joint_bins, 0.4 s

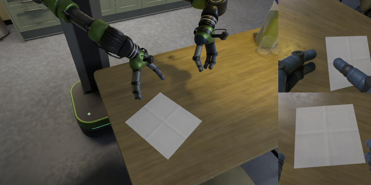R joints -32 20 58 46 -50 63, 589 155 897, 54 20 -82, 41 -91 4, 126, tips 0 -75 146, 12 74 147, -12 74 147. L joints 29 15 75 58 -82 64, 628 365 963, 49 -9 -87, 23 -95 23, 27, tips 0 23 145, 12 -22 147, -12 -22 147. Torso joints 786. Camera 1054 -79 1463, -60 24 -76, 37 93 -1

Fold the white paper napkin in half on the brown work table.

128 128 126 129 129 127 255 128 128 128 128 128 128 128 128 128 128 128 127 128 129 127 56 128 128 128 128 128 128 128 128 128 100
